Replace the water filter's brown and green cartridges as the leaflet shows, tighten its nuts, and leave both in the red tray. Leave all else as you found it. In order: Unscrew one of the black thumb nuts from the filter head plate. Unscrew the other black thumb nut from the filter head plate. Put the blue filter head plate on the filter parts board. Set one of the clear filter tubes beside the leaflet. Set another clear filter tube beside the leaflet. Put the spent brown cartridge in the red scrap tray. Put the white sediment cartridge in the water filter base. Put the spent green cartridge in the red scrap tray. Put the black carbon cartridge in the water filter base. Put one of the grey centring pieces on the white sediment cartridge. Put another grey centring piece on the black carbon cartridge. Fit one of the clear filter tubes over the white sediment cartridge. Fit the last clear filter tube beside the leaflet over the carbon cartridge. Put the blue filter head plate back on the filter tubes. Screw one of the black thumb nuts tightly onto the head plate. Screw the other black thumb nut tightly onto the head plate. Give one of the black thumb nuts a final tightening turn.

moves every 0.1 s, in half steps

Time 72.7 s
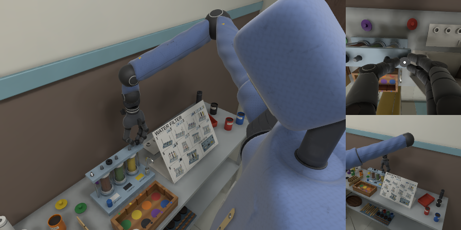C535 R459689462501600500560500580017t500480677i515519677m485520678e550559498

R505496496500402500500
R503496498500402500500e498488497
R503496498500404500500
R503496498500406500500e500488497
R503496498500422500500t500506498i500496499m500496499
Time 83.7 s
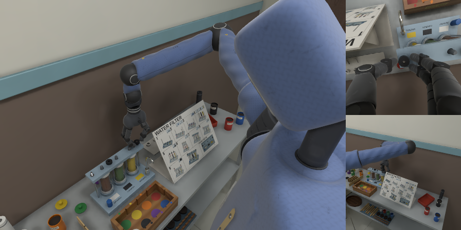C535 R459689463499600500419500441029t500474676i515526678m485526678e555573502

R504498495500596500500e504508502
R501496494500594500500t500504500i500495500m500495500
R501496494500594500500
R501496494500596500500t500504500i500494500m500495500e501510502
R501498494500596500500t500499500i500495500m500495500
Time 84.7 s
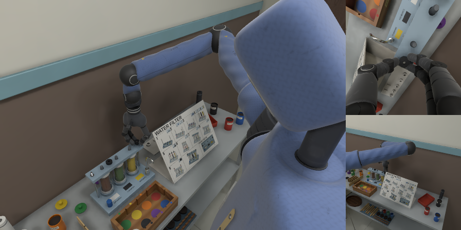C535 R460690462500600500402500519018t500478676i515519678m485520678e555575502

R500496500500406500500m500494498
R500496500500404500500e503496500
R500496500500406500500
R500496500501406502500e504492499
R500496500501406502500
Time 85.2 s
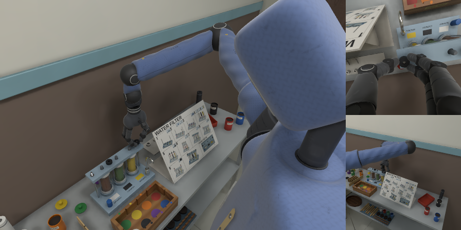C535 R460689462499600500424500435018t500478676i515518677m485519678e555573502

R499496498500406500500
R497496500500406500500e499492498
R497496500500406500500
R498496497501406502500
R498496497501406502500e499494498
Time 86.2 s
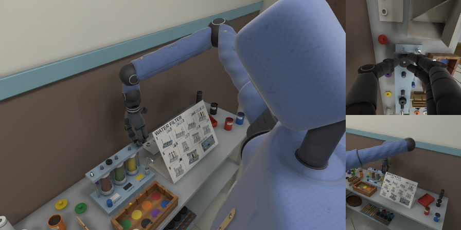C535 R459689463500600499580500440018t500479676i515519678m485519678e553568501

R499496496500406500500e496492498
R499496496500406500500
R500494493500406500500e499490498
R501494494500406500500
R501494494500406500500e499490498
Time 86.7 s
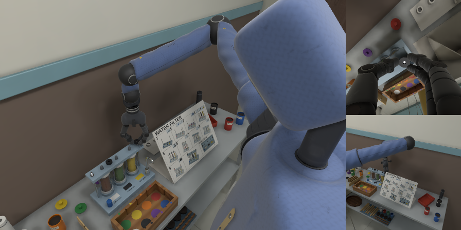C535 R458689462501600499597500524018t500479676i515519678m485520678e552565500

R501496494500406500500
R502496493500406500500e499492498
R504496495500406500500
R502496496500406500500e502490499
R502496496500408500500
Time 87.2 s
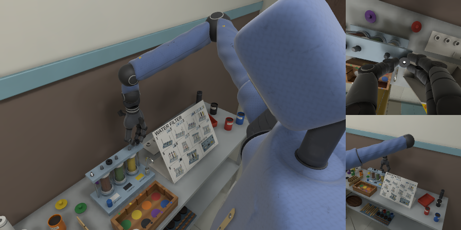C535 R459689462501600500542500591018t500479676i515519678m485520678e550562499

R504496495500412500500e502492499
R505496496500442500500
R502496499500478500500
R500496497
Rt500504498i500497499m500496499
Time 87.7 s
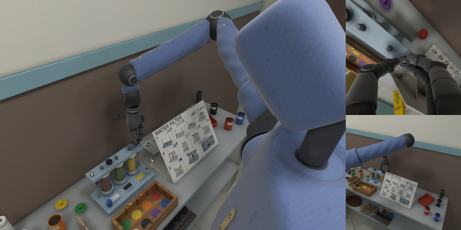C535 R459689462501600500508500600018t500479676i515519678m485520678e550560498

Rm500497499
R500494497t500503499
R500490497i500498499
R500486497i500498500m500498500
R502486496
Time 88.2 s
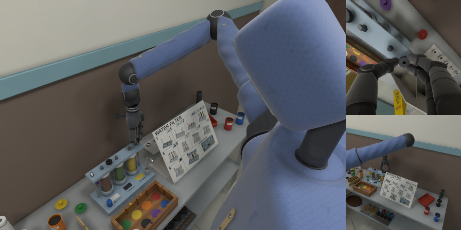C535 R459687462501600500508500600019t500478676i515519678m485520678e551560498

R502488496t500503500
R500490497t500502499i500498499
R500492497
hold
hold
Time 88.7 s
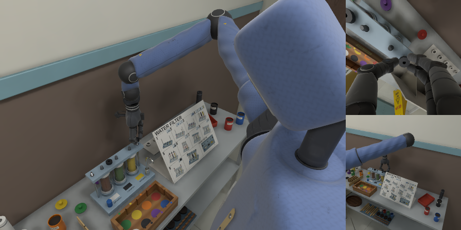C535 R459686461501600500508500600019t500478676i515519678m485520678e551559498

R499474496500506500500
R498454494500516500500
R493450488500538500500e505482496
R486460481500562500500e491486494
R482476476500578500500e481494494
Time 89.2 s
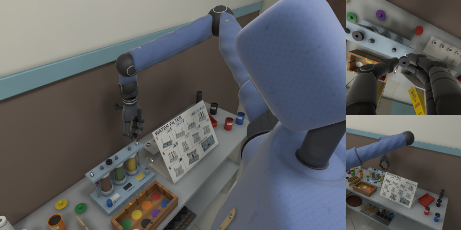C535 R457676459500600500543500590019t500478676i515519678m485520678e551555497

R479490475502586499500
R479496475500588500500t500503500m500497499
R479498475500590500500
R481498474500590500500t500503499e476508498
R481498472500590500500e475504496
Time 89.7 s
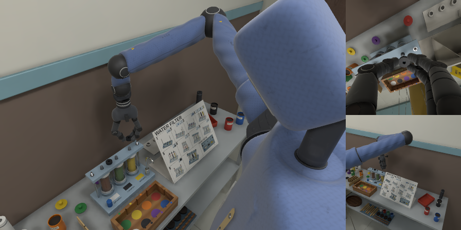C535 R451676453501600499596500528019t500478676i515519678m485520678e544557496

R480500473500590500500e475508496
R481502474500588500500e476514498
R481508474501588502500e476518498
R482526476501584502500e472526499
R485542479500572500500e474532502
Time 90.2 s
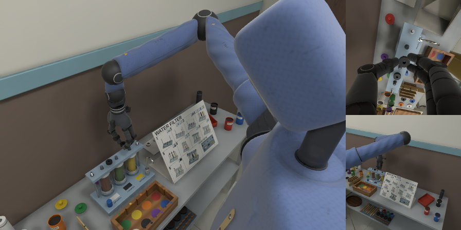C535 R445681447500600500586500449019t500478676i515519678m485520678e536559495

R492548486500546500500e480534503
R496544491500524500500e489530506
R501530494e496524505
R502518496i500499500m500498499e501514504
R502506496500500503500
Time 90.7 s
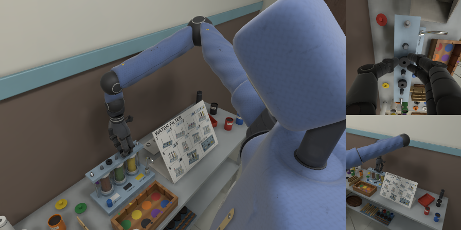C535 R444690446500600500577500436019t500478676i515519678m485520678e532565495

hold
hold
hold
R500496497502502499500t500501500m500498500
R500494497i500499500m500499500
R500492497500500500500t500499500i500501500m500501500
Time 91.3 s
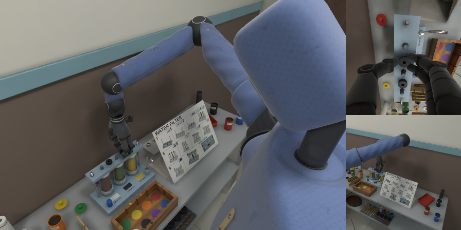C535 R444690446500600500576500435020t500478676i515519678m485520678e532565495

R500490497t500498500i500503500m500503500
R502488496t500496500i500504500m500504500
R502484496t500500499i500500499m500500499
R503472498t500495500i500506500m500506500
R506462501t500486500i500515500m500514500
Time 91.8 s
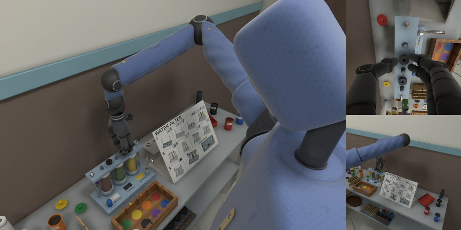C535 R444686446500600499576500435026t500475676i515523678m485524678e533564495

R507466500502500499500t500478500i500523500m500522500
R505476496t500482500i500519500m500518500
R500486497
R500494497
hold
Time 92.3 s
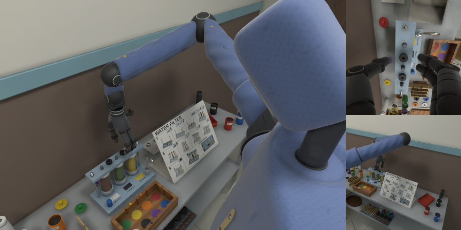C535 R445681446500600500576500435070t500453676i515545678m485545678e535562495

hold
hold
R488504481e481500494
R475514466e458502487
R469524461
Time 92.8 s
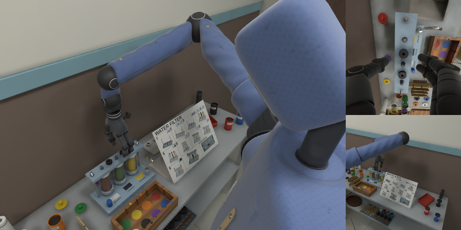C535 R442684442500600500576500435071t500452676i515546678m485546678e530561493

R470530463m500499500
R482542476t500504500i500497500m500496500
R493548488t500502500i500498500m500498500
R502544496t500506500i500495500m500496500
R503532498t500504500m500496500e493518500
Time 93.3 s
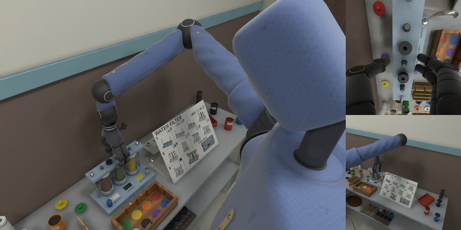C535 R438695438501600500576500435066t500455676i515544678m485543678e521568492

R502518496t500511500i500489500m500489500
R501506494t500504500i500496500m500496500
Rt500509498i500493498m500492498
Rt500516496i500488497m500488497
Rt500518495i500487497m500486497
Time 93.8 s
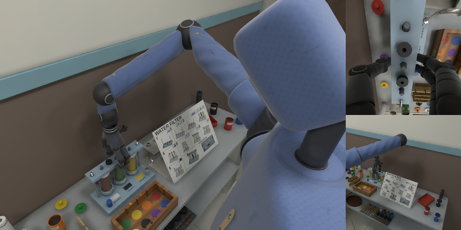C535 R438698438500600500576500435054t500462676i515538677m485538678e520568491

Rt500520495i500485497m500484497
hold
hold
R500494497
R500492497
R500488497
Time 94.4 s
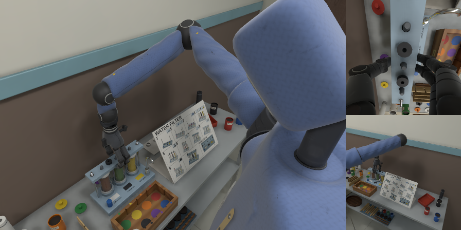C535 R438697438500600500576500435053t500462676i515538677m485538678e520568491

R500484497
R500482497
R500484497
R500484497
R500482497
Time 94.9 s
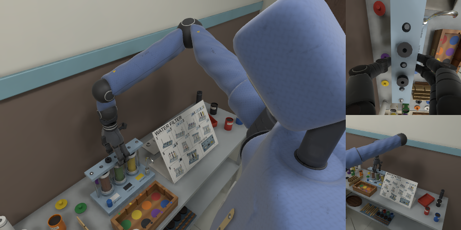C535 R438694438500600500576500435053t500462676i515538678m485538678e521567492

R502482496
R502484496
R500484497
R500484497
R500484497
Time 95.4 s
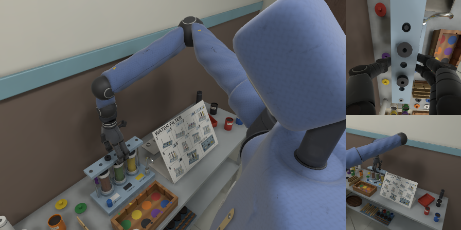C535 R438691438500600500576500435053t500462676i515538678m485538678e522565492

R502484496
R502484496
R500484497
R500484497
R500486497
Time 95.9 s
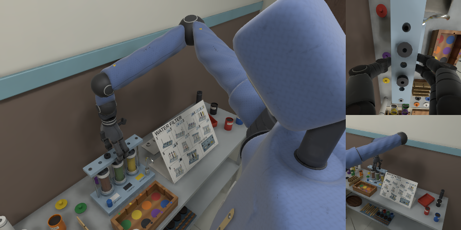C535 R438687438500600500576500435053t500462676i515538678m485538678e523564492

R502490496
hold
hold
hold
R503470500
R504444505e517476500
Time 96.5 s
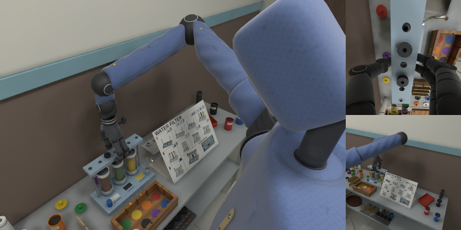C535 R438685438500600500576500435053t500462676i515538678m485538678e524563492

R512430516e531466502
R521432532
R531450555
R539474573
R545498584e575514524
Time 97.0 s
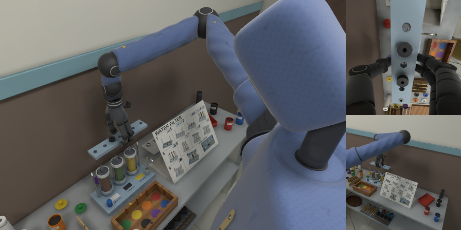C535 R445672450500600500576500435053t500462676i515538678m485538678e538558495

R546512585e571520522
R548518584e570526520
R548520584e565528517
R548520584e566528516
R548520584e562530514
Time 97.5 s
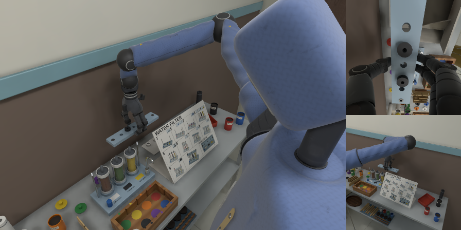C535 R457678474500600499576499435053t500462676i515538678m485538678e558564500

R549520586e560528510
R549520586
R548518584
R548518584
R549520586e545524504
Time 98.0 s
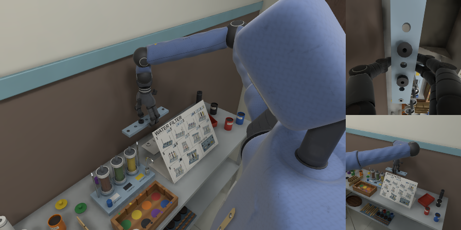C535 R470684499500600499576499435053t500462676i515538678m485538678e575571503

R548522584e538516501
R545528581
R543536578
R538552569
R532570556
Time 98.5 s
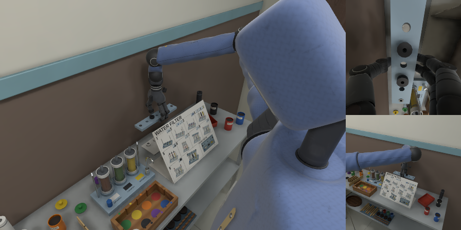C535 R482695521500600499576499435053t500462676i515538678m485538678e584577503

R523584538
R514590522e478524504
R508594507503500500500e468522504
R503592498
R501578494e475544503
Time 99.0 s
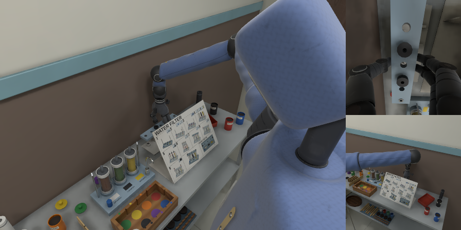C535 R486721528501600499576499435053t500462676i515538678m485538678e578584504

R498560494e490552503
R501540494e497542502
R501522494e496526501
R499504496e496512501
hold
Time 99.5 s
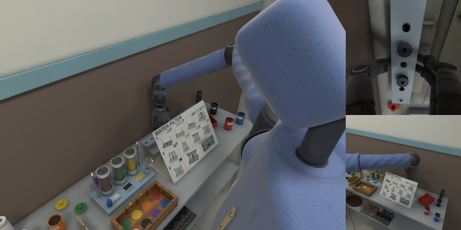C535 R486732528500600500576500435053t500462676i515538678m485538678e577593504

hold
hold
R500498497
R500500497
R502504496
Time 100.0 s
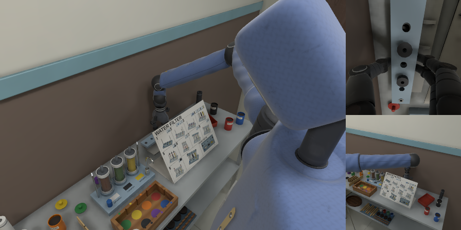C535 R485733528500600500576500435053t500462676i515538678m485538678e577593504

R502506496
R500506497
R500504497
R500504497
R500506497e494520502
